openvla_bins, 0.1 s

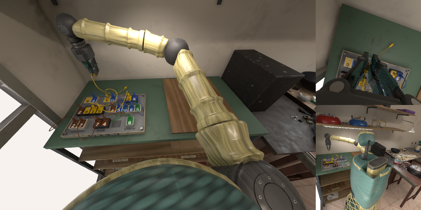R -387 -209 642, -1 57 82, 100 -6 5, 11. Base. Head -22 46. Camera 527, 0 -69 -72

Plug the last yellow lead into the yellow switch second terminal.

129 147 121 107 130 127 0 128 128 128 128 128
